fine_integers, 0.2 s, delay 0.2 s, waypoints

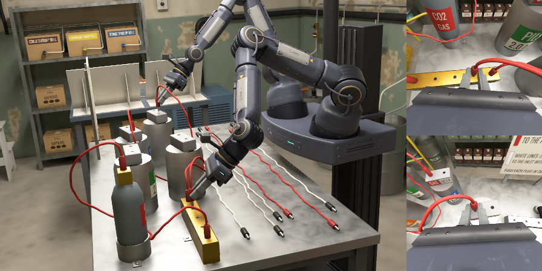R 523 -316 1055, 70 2 -71, 3 -100 0, 15. L 608 233 909, 67 -22 -71, -31 -95 0, 15. Base. Camera 989 1309 1447, -34 -89 -31, -92 38 -7
52340,-31592,105522,-28933,-446,-11890,1539,60838,23335,90885,27648,-4416,11343,1544,0,0,0

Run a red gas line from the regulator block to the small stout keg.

52300,-31612,104597,-28963,-487,-11867,28,60770,23294,89991,27710,-4475,11338,44,2,-2,1
